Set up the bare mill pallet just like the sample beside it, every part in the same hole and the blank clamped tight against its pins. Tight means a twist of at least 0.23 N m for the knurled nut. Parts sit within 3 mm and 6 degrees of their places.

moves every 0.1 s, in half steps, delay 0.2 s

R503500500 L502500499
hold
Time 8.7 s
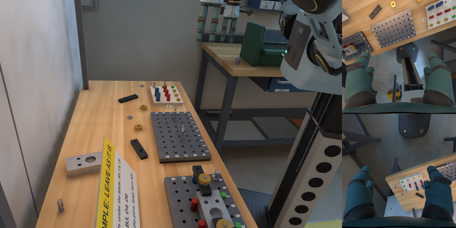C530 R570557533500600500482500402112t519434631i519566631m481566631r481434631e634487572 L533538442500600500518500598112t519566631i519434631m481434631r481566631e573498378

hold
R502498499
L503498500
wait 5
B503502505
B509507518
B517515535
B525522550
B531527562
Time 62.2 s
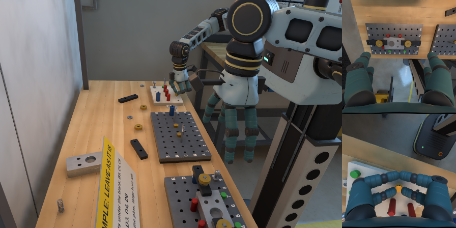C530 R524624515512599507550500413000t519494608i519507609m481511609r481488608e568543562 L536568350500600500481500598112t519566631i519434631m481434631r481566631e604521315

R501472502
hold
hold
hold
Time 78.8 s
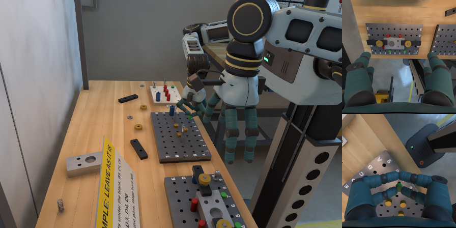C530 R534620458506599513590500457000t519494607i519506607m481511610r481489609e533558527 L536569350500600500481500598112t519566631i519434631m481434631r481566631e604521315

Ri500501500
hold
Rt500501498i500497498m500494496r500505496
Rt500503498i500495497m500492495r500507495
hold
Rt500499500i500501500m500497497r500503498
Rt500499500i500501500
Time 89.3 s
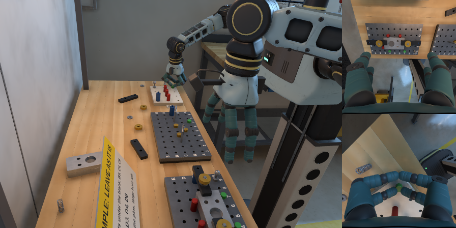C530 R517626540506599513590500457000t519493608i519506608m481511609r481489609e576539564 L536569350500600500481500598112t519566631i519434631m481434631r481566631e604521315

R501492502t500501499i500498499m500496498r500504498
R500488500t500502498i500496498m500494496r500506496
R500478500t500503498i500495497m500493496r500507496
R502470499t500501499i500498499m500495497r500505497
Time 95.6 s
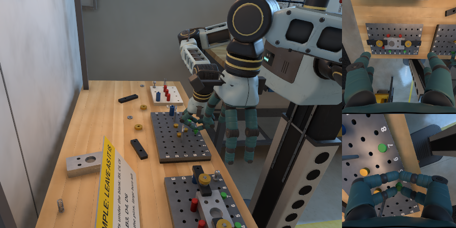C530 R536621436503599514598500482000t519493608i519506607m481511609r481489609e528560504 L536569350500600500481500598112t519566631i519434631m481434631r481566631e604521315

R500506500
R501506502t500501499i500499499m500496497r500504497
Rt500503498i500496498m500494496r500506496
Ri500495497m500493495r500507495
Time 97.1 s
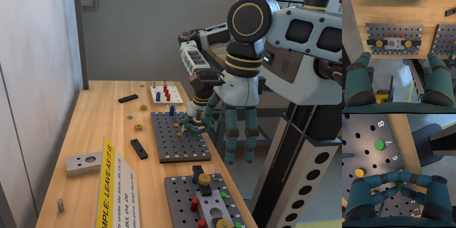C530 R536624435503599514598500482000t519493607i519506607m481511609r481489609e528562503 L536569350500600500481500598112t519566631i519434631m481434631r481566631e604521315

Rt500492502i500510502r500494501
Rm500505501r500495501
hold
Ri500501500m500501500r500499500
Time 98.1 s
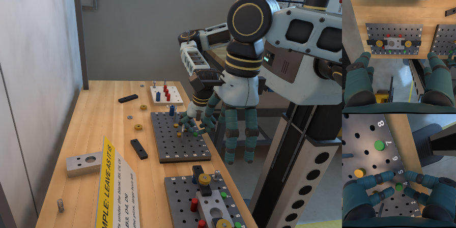C530 R536624435503599514598500482018t519483609i519517609m481517609r481483609e528561504 L536569350500600500481500598112t519566631i519434631m481434631r481566631e604521315

R478414561500482500500
R467416594500472500500
R455434626500462500500
R448456645502456499500
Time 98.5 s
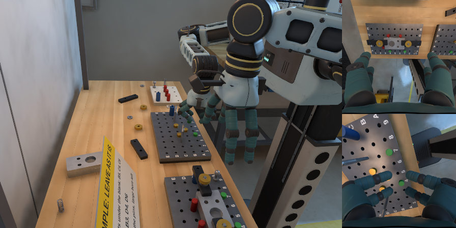C530 R533612442501599513599500489022t519481609i519519609m481520609r481480609e527555511 L536569350500600500481500598112t519566631i519434631m481434631r481566631e604521315

R445478658503454500500
R444490662503452500500
R442496663503452500500
R441498664503452500500
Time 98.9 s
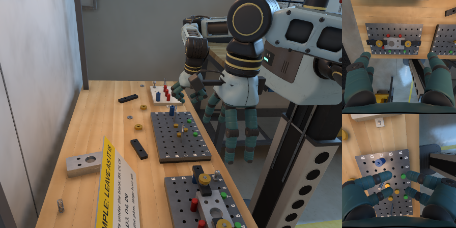C530 R526607461499599513600500510023t519481609i519519609m481520609r481480609e532550528 L536569350500600500481500598112t519566631i519434631m481434631r481566631e604521315

R441498664503452500500
R442498663501450502500
R442498663501450502500
R442502663501452502500
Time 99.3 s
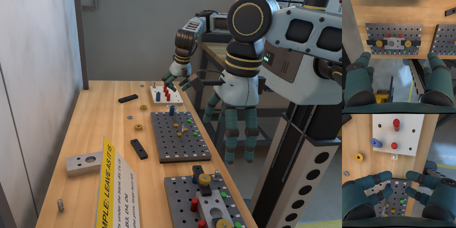C530 R516606486496599512594500535023t519481609i519519609m481520609r481480609e546545548 L536569350500600500481500598112t519566631i519434631m481434631r481566631e604521315

R444510659501454502500
R447522651501456502500
R456542624501462502500
R467556597501472502500
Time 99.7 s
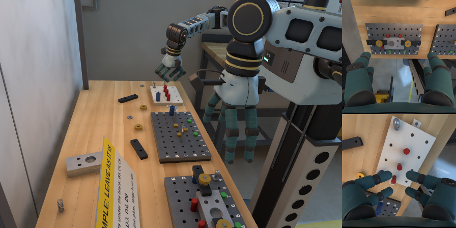C530 R507607511493599510582500558023t519481609i519519609m481520609r481480609e562541559 L536568350500600500481500598112t519566631i519434631m481434631r481566631e604521315

R481556561501482502500
R490544532
R498528513
hold
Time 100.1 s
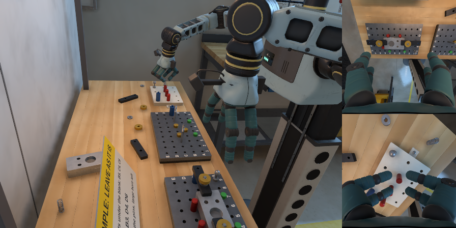C530 R502616526491599509572500570023t519481609i519520609m481520609r481480609e568541562 L536568350500600500481500598112t519566631i519434631m481434631r481566631e604521315

R503506500501500502500
hold
R502500499
hold
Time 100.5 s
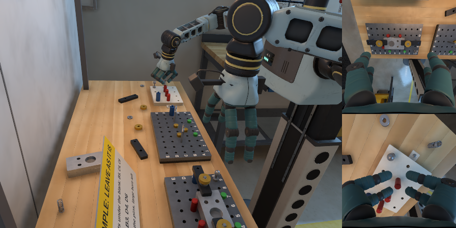C530 R502618527490599510571500570023t519481609i519520609m481520609r481480609e568541562 L536568350500600500481500598112t519566631i519434631m481434631r481566631e604521315

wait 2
R502498499
hold
R503498497
hold
R502498499
hold
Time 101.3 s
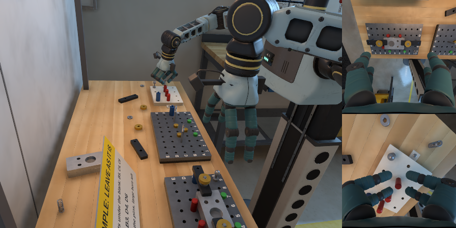C530 R501618526490599510571500570023t519481609i519520609m481520609r481480609e568541562 L536568350500600500481500598112t519566631i519434631m481434631r481566631e604521315

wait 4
R502504499
R502512496
R502522496
R503530497
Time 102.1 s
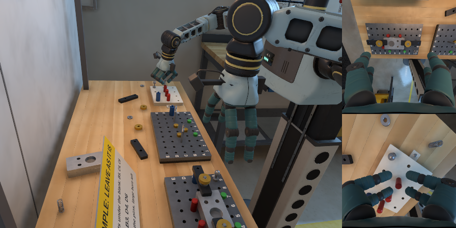C530 R501618526490599510571500570023t519481609i519520609m481520609r481480609e568541562 L536568350500600500481500598112t519566631i519434631m481434631r481566631e604521315

R502530499
R503526500
R502516499
hold
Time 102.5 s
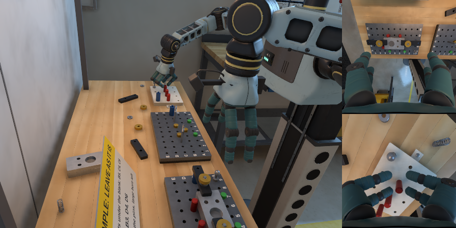C530 R501623526490599510571500570023t519481609i519520609m481520609r481480609e566542561 L536569350500600500481500598112t519566631i519434631m481434631r481566631e604521315

hold
Rt500505500i500495500m500495500r500505500
hold
Rt500505500i500495500m500495500r500505500
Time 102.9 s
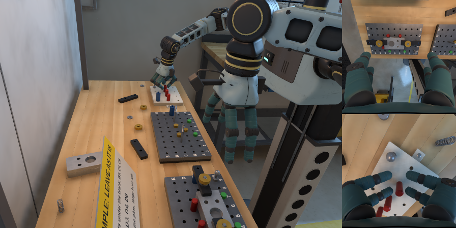C530 R501624526490599510571500570022t519481609i519519609m481520609r481480609e566543561 L536568350500600500481500598112t519566631i519434631m481434631r481566631e604521315

Rt500505500i500495500m500495500r500505500
Rt500505500i500495500m500495500r500505500
Rt500505500i500495500m500500499r500500499
Rt500505500i500495500m500501499r500499499
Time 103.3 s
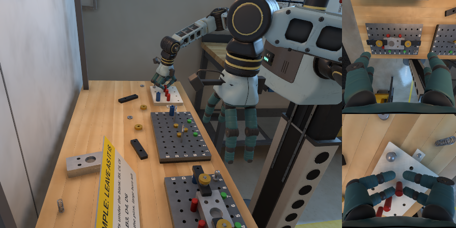C530 R501624526490599510571500570008t519489609i519513609m481514610r481486610e566543561 L536568350500600500481500598112t519566631i519434631m481434631r481566631e604521315

Rt500505500i500495500
Rt500504500i500495500
Rt500500499i500499499m500498499r500502499
R503498500t500500498i500499498m500497498r500503498
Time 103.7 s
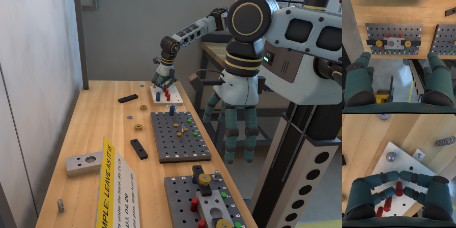C530 R501624526490599510571500570000t519493609i519507609m481515609r481485609e566543561 L536569350500600500481500598112t519566631i519434631m481434631r481566631e604521315

R503496500
R503490500t500502499i500497498m500495498r500505498
R503478500i500498499m500496499r500504499
R503466500
R502460499
R502462499
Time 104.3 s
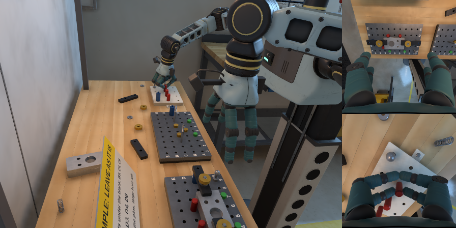C530 R501622526490599510571500570000t519494608i519507608m481514609r481486609e567542561 L536569350500600500481500598112t519566631i519434631m481434631r481566631e604521315

R503472500m500497498r500503498
hold
hold
hold
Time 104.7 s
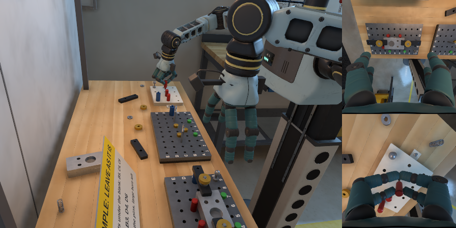C530 R501617526490599510571500570000t519494609i519507608m481514609r481486609e568541562 L536568350500600500481500598112t519566631i519434631m481434631r481566631e604521315

hold
R502486496
R501472489500496500500
R501450462500488500500
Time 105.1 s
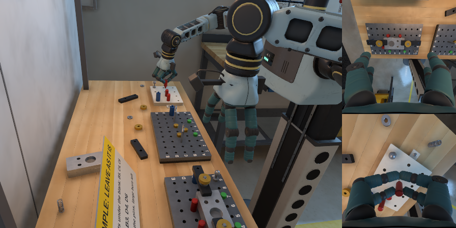C530 R501616526490599510571500570000t519494609i519507608m481514609r481486609e568541562 L536569350500600500481500598112t519566631i519434631m481434631r481566631e604521315

R504438431500478500500
R504442391500466500500e449498481
R506456360500456500500e429502466
R507474339500448500500e410512451
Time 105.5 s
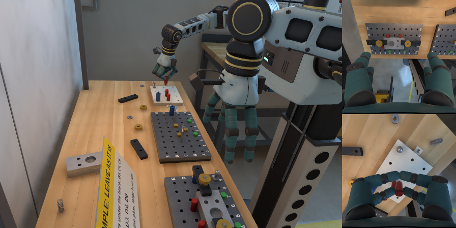C530 R502608517489599509564500577000t519494609i519507608m481514609r481486609e566541561 L536568350500600500481500598112t519566631i519434631m481434631r481566631e604521315

R509488329500444500500e399518434
R511494325500444500500e396518425
R511498325500442500500
R511498325497442500500t500501499i500499499
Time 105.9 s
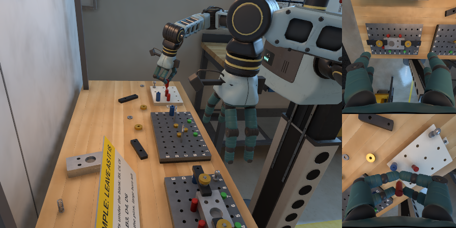C530 R502605495488599507544500590000t519494609i519507608m481514609r481486609e555542555 L536568350500600500481500598112t519566631i519434631m481434631r481566631e604520315

R509498323497442500500
R509498323497444500500
R510502328498446501500
R509516347498452501500
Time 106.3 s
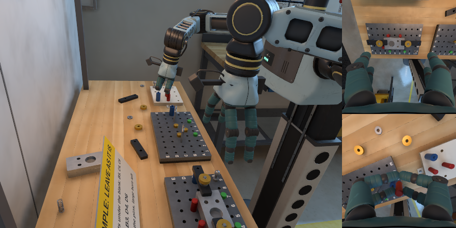C530 R503605464487599502510499599000t519494608i519507608m481514609r481486609e535545535 L536569350500600500481500598112t519566631i519434631m481434631r481566631e604521315

R508532374498460501500
R506552415497472500500
R504566452497482500500
R503564479
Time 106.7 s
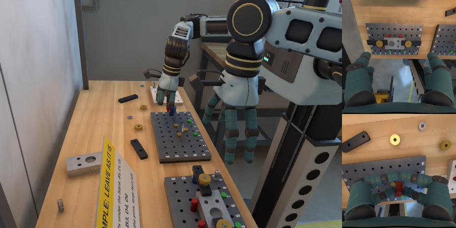C530 R504608444487599500489499599000t519494608i519507608m481514609r481486609e528547521 L536569350500600500481500598112t519566631i519434631m481434631r481566631e604521315

R500552494
R500532500i500498499
hold
R503506503
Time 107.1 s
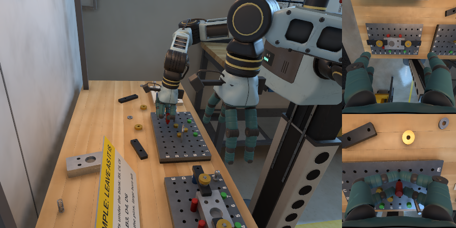C530 R504618439487599498483500599000t519494608i519507608m481514609r481486609e527552515 L536569350500600500481500598112t519566631i519434631m481434631r481566631e604521315

hold
hold
Ri500499499
hold
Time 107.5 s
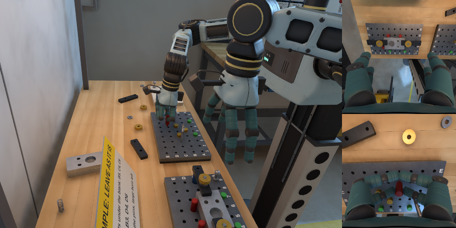C530 R504619439487599498483500599000t519494608i519507608m481514609r481486609e527553515 L536569350500600500481500598112t519566631i519434631m481434631r481566631e604521315

hold
hold
R501500504t500501500i500498499
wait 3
R501498502
hold
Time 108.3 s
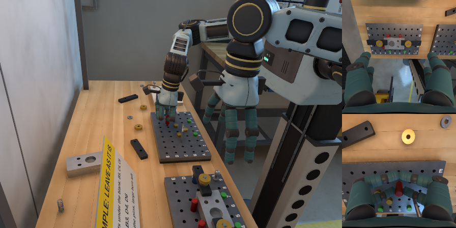C530 R504619440487599498483500599000t519494609i519507608m481514609r481486609e528553515 L536569350500600500481500598112t519566631i519434631m481434631r481566631e604521315

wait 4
R504500502
R507502502
R507506502
R507506502
R505506503
R505506503
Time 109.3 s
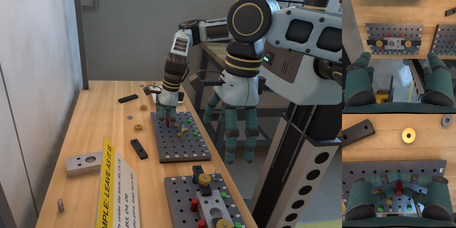C530 R505619440487599498483500599000t519494609i519507608m481514609r481486609e528553515 L536569350500600500481500598112t519566631i519434631m481434631r481566631e604521315

R503506503
R501506502
hold
hold
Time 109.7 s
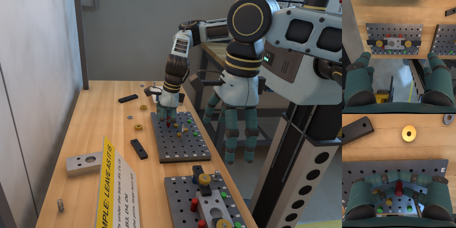C530 R505620440487599498483500599000t519494609i519507608m481514609r481486609e528554515 L536569350500600500481500598112t519566631i519434631m481434631r481566631e604521315

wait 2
R501502502
R501506502
R501508502
R503508503
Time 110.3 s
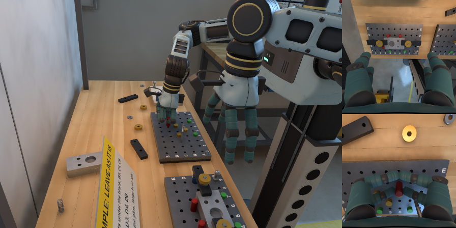C530 R505621440487599498483500599000t519494609i519507608m481514609r481486609e528554515 L536569350500600500481500598112t519566631i519434631m481434631r481566631e604521315

R503508503t500498500i500501500m500499499r500501499
Rt500492500i500507500m500502499r500498499
Rt500490500i500511501m500504500r500496500
Rt500490501m500504500r500496500
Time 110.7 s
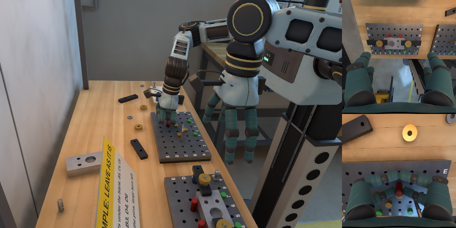C530 R505622440487599498483500599000t519493609i519508609m481515609r481486609e528555515 L536569350500600500481500598112t519566631i519434631m481434631r481566631e604521315

Rt500494500
hold
hold
hold
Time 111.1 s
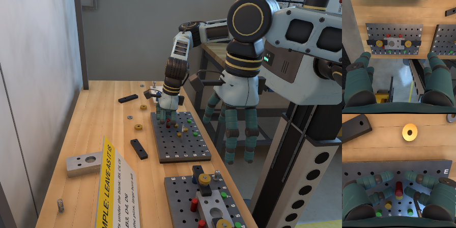C530 R505623440487599498483500599020t519482609i519518610m481519609r481482609e528555515 L536569350500600500481500598112t519566631i519434631m481434631r481566631e604521315

R501488502
R501474502e496482501
R503448503498502501500
R503426510500506500500t500499501i500501500m500501500r500499500
R503412531500516500500t500499501
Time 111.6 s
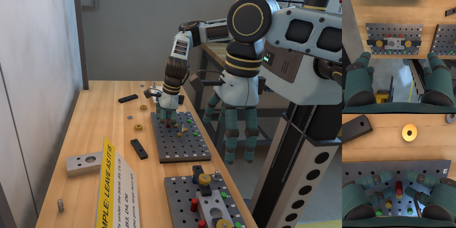C530 R505621440487599498483500599021t519482609i519518610m481519609r481481609e528553515 L536569350500600500481500598112t519566631i519434631m481434631r481566631e604521315

R503408558500532500500t500499500
R501426597500552500500
R502446628500570500500
R501470652502584499500
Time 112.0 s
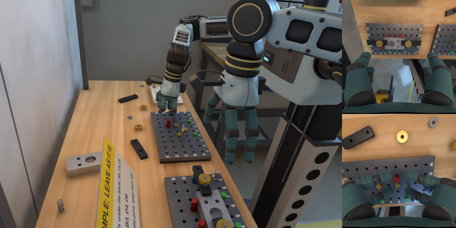C530 R505608445486599498493501600022t519481609i519519610m481520609r481481609e529547522 L536569350500600500481500598112t519566631i519434631m481434631r481566631e604521315

R502486665502592499500
R504496671503596497500
R505500672502596499500
R505504672502596499500
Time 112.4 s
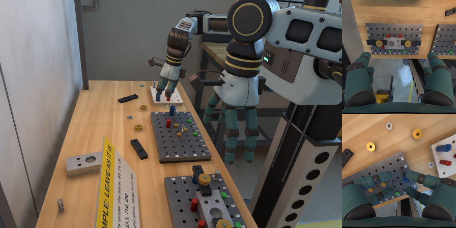C530 R505603467487599504536501593023t519481609i519519610m481520609r481481609e539545540 L536569350500600500481500598112t519566631i519434631m481434631r481566631e604521315

R504510671502596499500
R503524666502594499500
R504544658503588497500
R504562631503574497500
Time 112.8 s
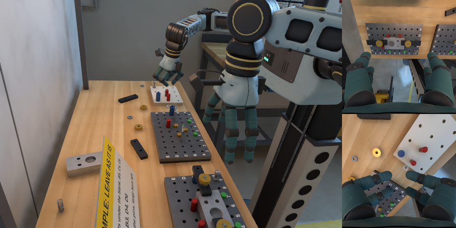C530 R506603493491599509577501564023t519481609i519519610m481520609r481481609e554543554 L536569350500600500481500598112t519566631i519434631m481434631r481566631e604521315

R504572600503556500500
R504564563503534500500
R502548533
R503528513
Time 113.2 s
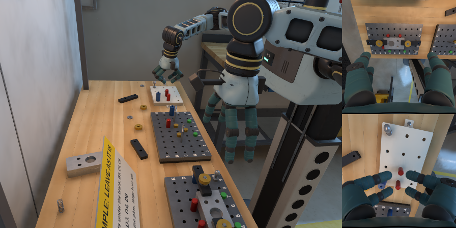C530 R506613513496599512595500530023t519481609i519519610m481520609r481481609e562543559 L536568350500600500481500598112t519566631i519434631m481434631r481566631e604521315

hold
hold
hold
hold
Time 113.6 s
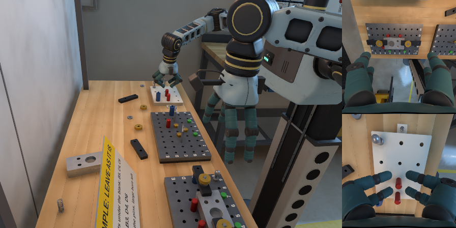C530 R506618516497599513597500526023t519481609i519519610m481520609r481481609e562543559 L536569350500600500481500598112t519566631i519434631m481434631r481566631e604521315

hold
hold
R502498499
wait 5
R502504499
R500512497
R502522496
R500530497
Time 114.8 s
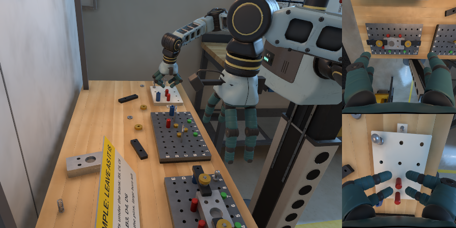C530 R506618516497599513597500526023t519481609i519519610m481520609r481481609e562543559 L536569350500600500481500598112t519566631i519434631m481434631r481566631e604521315

R502530499
R502526499
hold
R503508500
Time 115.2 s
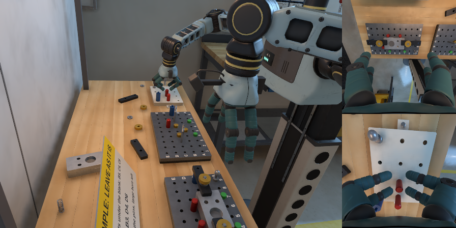C530 R506622515497599514597500526023t519481609i519519610m481520609r481481609e561545558 L536569350500600500481500598112t519566631i519434631m481434631r481566631e604521315

hold
Rt500505500i500494500m500495500r500505500
hold
Rt500505500m500495500r500505500
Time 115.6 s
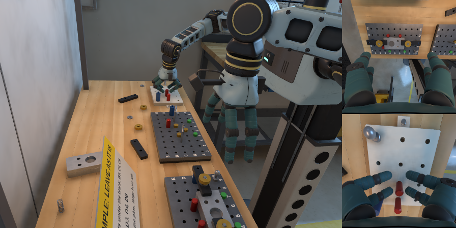C530 R506624515497599513597500526022t519481609i519519610m481520609r481481609e561545558 L536569350500600500481500598112t519566631i519434631m481434631r481566631e604521315

Rt500505500i500494500m500495500r500505500
Rt500505500i500494500m500495500r500503500
Rt500505500i500494499m500500499r500500499
Rt500505500i500494499
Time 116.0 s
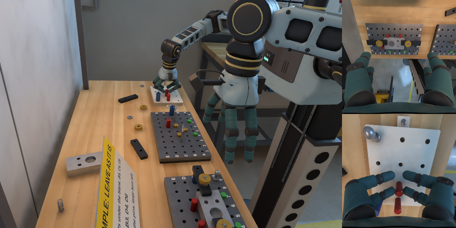C530 R506624515497599513597500526009t519488609i519512610m481515610r481486610e561545558 L536569350500600500481500598112t519566631i519434631m481434631r481566631e604521315

Rt500505500i500495500r500500499
Rt500501500i500499500m500498499r500501499
Rt500500499i500499498m500496498r500504498
hold
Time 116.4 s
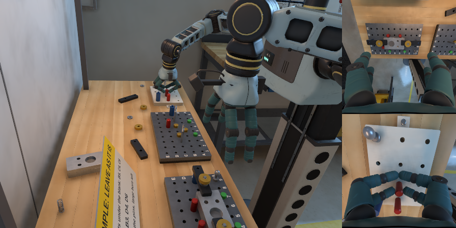C530 R506624515497599513597500526000t519493609i519507609m481515609r481485609e561545558 L536569350500600500481500598112t519566631i519434631m481434631r481566631e604521315

R502496499i500498498m500496498r500504498
R502490499t500502498i500496497m500494496r500506496
R502478499t500503498i500495497m500493496r500507496
R503466500t500502499i500498498m500495497r500505497
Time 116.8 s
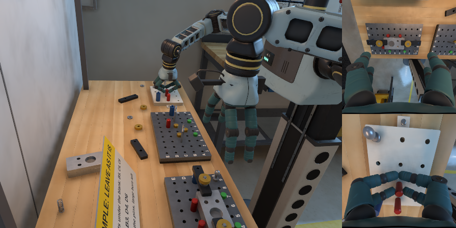C530 R506624515497599514597500526000t519492609i519506608m481514609r481486609e561545558 L536568350500600500481500598112t519566631i519434631m481434631r481566631e604521315

R503460500t500499500i500501500m500498499r500502499
R503460500t500499500i500501500
R500472500
R501484502500502500500t500501499i500498499m500496498r500504498
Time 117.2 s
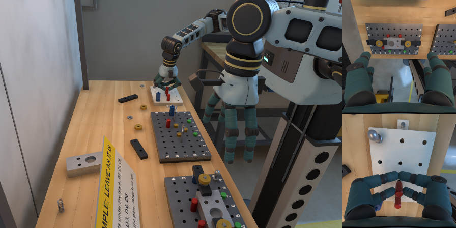C530 R506619515497599513597500526000t519492608i519506608m481514609r481486609e562544559 L536569350500600500481500598112t519566631i519434631m481434631r481566631e604521315

Rt500503498i500496497m500494496r500506496
Ri500495497m500493496r500507496
Rt500502499i500498498m500495497r500505497
Rt500500501i500500501m500498499r500502499
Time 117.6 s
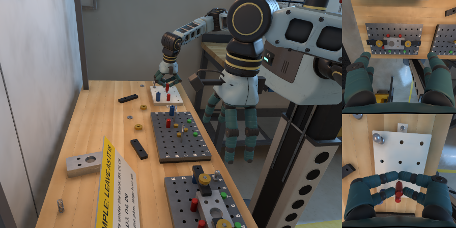C530 R506617515497599513597500525000t519493608i519505607m481514609r481486609e562543559 L536569350500600500481500598112t519566631i519434631m481434631r481566631e604521315

R502496499
R502488496
R502472487i500500499
R504446465i500499499
R506422437e469490485
